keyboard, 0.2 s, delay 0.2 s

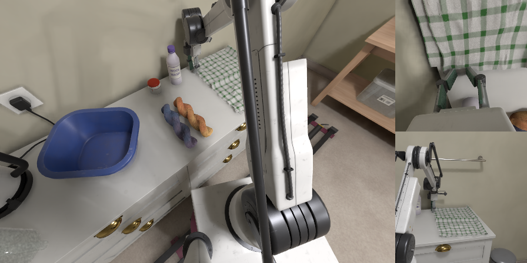R -24 554 748, 1 100 0, 62 -1 -78, 23. Camera 1386, 0 86 52, 100 0 0

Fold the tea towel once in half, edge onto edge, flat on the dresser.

> d5 r1 s10
